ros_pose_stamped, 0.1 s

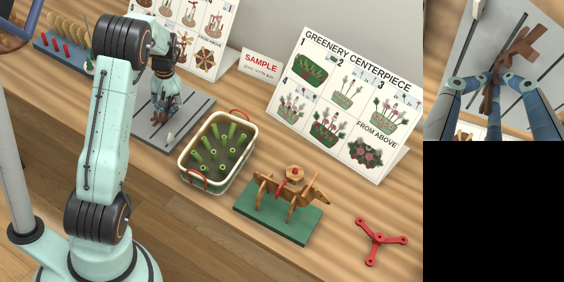R 434 171 62, 0 0 -100, 1 100 0, 4, tips 0 -11 146, 7 6 145, -7 6 145. Base. Camera -354 -501 1161, 53 34 -78, 55 -84 0
pose: {position: {x: 0.4339, y: 0.1706, z: 0.0619}, orientation: {x: -0.005, y: -1.000, z: 0.000, w: 0.002}}
gripper: {position: 0.0037}
thumb: {thumb_x: 0.0000, thumb_y: -0.0112, thumb_z: 0.1463}
index: {index_x: 0.0065, index_y: 0.0061, index_z: 0.1448}
middle: {middle_x: -0.0070, middle_y: 0.0062, middle_z: 0.1448}
base: {forward: 0.0000, left: 0.0000, turn_left: 0.000}

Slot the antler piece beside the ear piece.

pose: {position: {x: 0.4339, y: 0.1706, z: 0.0689}, orientation: {x: -0.006, y: -1.000, z: 0.000, w: 0.002}}
gripper: {position: 0.0026}
thumb: {thumb_x: 0.0000, thumb_y: 0.0073, thumb_z: 0.1363}
index: {index_x: -0.0085, index_y: -0.0059, index_z: 0.1338}
middle: {middle_x: 0.0080, middle_y: -0.0058, middle_z: 0.1338}
